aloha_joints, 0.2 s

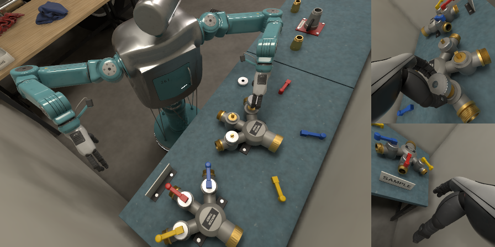R joints 62 110 -29 129 -83 66 -150, 403 -411 242, 0 0 -100, 100 0 0, 96, tips 15 -12 123, 21 106 124, 4 106 125. L joints 73 74 -50 128 80 -68 16, 464 255 141, 0 0 -100, -81 59 0, 51, tips 15 -12 124, 24 -78 125, 6 -78 125. Torso joints 209. Base. Camera 821 -185 878, -49 14 -86, 47 87 -12
[1.271, 1.287, -0.878, 2.238, 1.403, -1.184, 0.285, 0.53, 0.015, -0.012, 0.124, 0.024, -0.078, 0.125, 0.006, -0.078, 0.125, 1.085, 1.926, -0.513, 2.247, -1.457, 1.147, -2.620, 1.00, 0.015, -0.012, 0.123, 0.021, 0.106, 0.124, 0.004, 0.106, 0.125, 0.209, 0.000, 0.000, 0.000]

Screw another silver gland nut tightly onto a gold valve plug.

[1.249, 1.287, -0.887, 2.239, 1.381, -1.162, 0.285, 0.37, 0.016, -0.030, 0.122, 0.023, -0.069, 0.124, 0.006, -0.069, 0.123, 1.086, 1.927, -0.513, 2.247, -1.457, 1.147, -2.620, 1.00, 0.015, -0.012, 0.123, 0.021, 0.106, 0.124, 0.004, 0.106, 0.125, 0.209, 0.000, 0.000, 0.000]
